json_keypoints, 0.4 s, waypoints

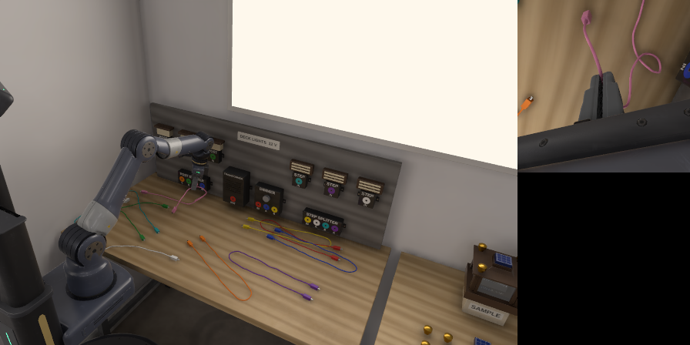R 618 -32 134, -11 18 -98, 82 57 1, 3. Base. Camera -563 -925 1037, 78 38 -49, 46 -89 4
{"arm": {"points": [631.5, -52.8, 251.5, 608.6, -38.2, 134.0, 627.4, -25.2, 134.2]}, "base": [0.0, 0.0, 0.000]}

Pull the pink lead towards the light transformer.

{"arm": {"points": [640.1, -118.2, 181.6, 618.8, -103.8, 63.9, 635.2, -92.3, 64.1]}}
